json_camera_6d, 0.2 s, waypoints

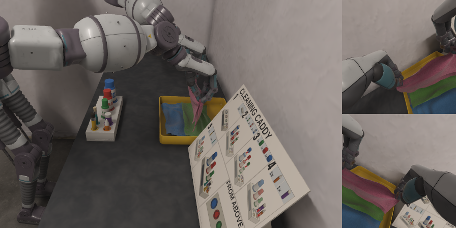R 107 -62 908, 10 83 55, 99 -10 -4, 0, tips 22 50 153, 32 63 155, 7 62 154. L 98 -167 1075, 10 84 54, -99 10 3, 0, tips 20 -49 154, 30 -63 155, 6 -61 154. Base. Camera 611, 6 -84 -54
{"right": {"position": [0.107, -0.062, 0.908], "rotation": [-0.021, -0.548, 0.836, 0.994, -0.098, -0.039], "gripper": 0.000, "thumb": [0.022, 0.050, 0.153], "index": [0.032, 0.063, 0.155], "middle": [0.007, 0.062, 0.154]}, "left": {"position": [0.098, -0.167, 1.075], "rotation": [0.031, 0.537, -0.843, -0.994, 0.104, 0.030], "gripper": 0.000, "thumb": [0.020, -0.049, 0.154], "index": [0.030, -0.063, 0.155], "middle": [0.006, -0.061, 0.154]}, "base": [0.000, 0.000, 0.000]}

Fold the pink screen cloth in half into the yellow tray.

{"right": {"position": [0.104, -0.064, 0.907], "rotation": [-0.021, -0.546, 0.838, 0.993, -0.105, -0.043], "gripper": 0.000, "thumb": [0.025, 0.080, 0.139], "index": [0.028, 0.042, 0.145], "middle": [0.007, 0.053, 0.148]}, "left": {"position": [0.094, -0.169, 1.073], "rotation": [0.031, 0.537, -0.843, -0.994, 0.105, 0.030], "gripper": 0.000, "thumb": [0.025, -0.084, 0.139], "index": [0.028, -0.040, 0.144], "middle": [0.007, -0.052, 0.149]}, "base": [0.000, 0.000, 0.000]}
